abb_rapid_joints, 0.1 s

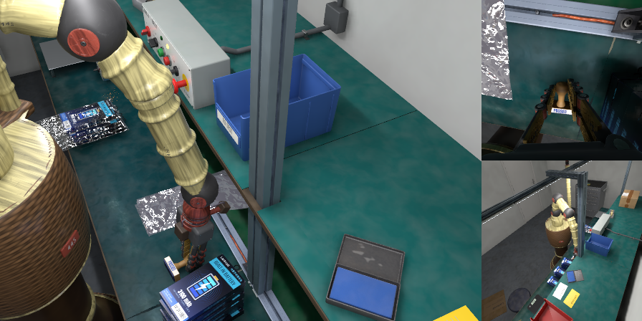R joints -21 24 77 64 3 24 142, 414 150 28, -15 -4 -99, 82 -56 -11, 28. Torso joints 391. Camera 750 -435 1044, -23 67 -71, 95 32 0
MoveAbsJ [-20.5,24.2,76.8,64.0,3.0,23.7,142.0], vmax, fine, tool0;
g_MoveTo 27.9;
Set_torso [391.0];

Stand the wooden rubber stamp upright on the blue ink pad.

MoveAbsJ [-20.6,22.5,77.5,64.6,3.0,24.1,142.0], vmax, fine, tool0;
g_MoveTo 15.3;
Set_torso [389.3];
